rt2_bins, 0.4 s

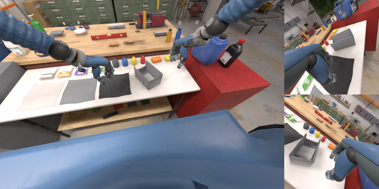R 649 -385 1037, 0 0 -100, 99 14 0, 62, tips 27 31 198, 37 119 200, 7 119 199, -22 120 194. L 639 147 970, 0 0 -100, -70 71 0, 43, tips 27 -41 198, 37 -109 200, 7 -109 200, -22 -110 194. Camera 93 -15 1475, 57 -11 -81, -19 -98 0

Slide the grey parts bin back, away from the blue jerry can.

1 128 128 128 128 128 128 151 128 128 128 128 128 128 128 128 128 128 128 128 128 128 128 128 128 128 185 128 128 128 128 128 128 128 128 128 128 128 128
